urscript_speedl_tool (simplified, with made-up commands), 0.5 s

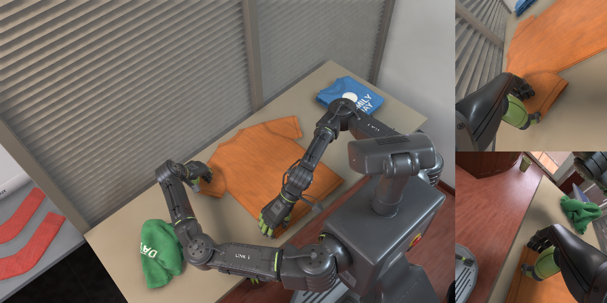R 20 1275 629, 1 100 0, -82 0 -57, 37, tips 14 21 124, 21 72 126, 4 73 125, -12 73 122, -27 75 109. L -239 1275 826, -1 100 1, -64 0 -77, 36, tips 15 -21 124, 21 -72 125, 4 -73 125, -12 -74 122, -28 -75 109. Base. Camera 1290, -9 79 60, 99 12 0

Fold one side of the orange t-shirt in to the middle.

right: speedl(in_tool([-0.001, 0.000, 0.000, 0.00, 0.00, 0.00]), a=5)
right: rq_move(225)
right: set_thumb([0.003, 0.037, -0.009])
right: set_index([0.000, -0.022, -0.006])
right: set_middle([0.000, -0.012, -0.004])
right: set_ring([0.000, -0.014, 0.000])
right: set_little([0.000, -0.014, 0.000])
left: speedl(in_tool([-0.001, -0.001, 0.000, 0.00, 0.00, 0.00]), a=5)
left: rq_move(241)
left: set_thumb([0.005, -0.048, -0.012])
left: set_index([0.000, 0.025, -0.005])
left: set_middle([0.000, 0.015, -0.003])
left: set_ring([0.000, 0.013, 0.000])
left: set_little([0.000, 0.013, 0.000])
set_base([0.000, 0.000, 0.000])
